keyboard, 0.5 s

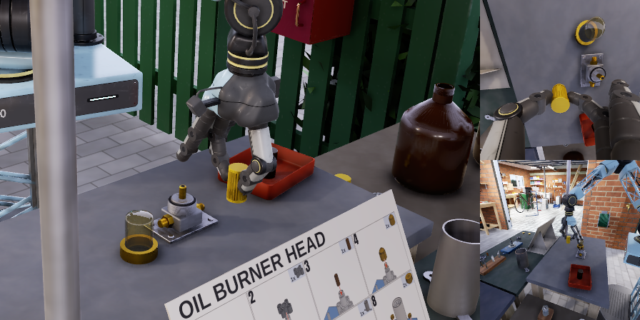R 33 546 1073, -2 100 3, -62 -4 78, 24, tips 0 -25 175, 30 102 174, 0 22 177, -30 94 176. Camera 688, 3 44 90, 100 -7 0

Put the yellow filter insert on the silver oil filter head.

> a46 r4 w38 q19 x15
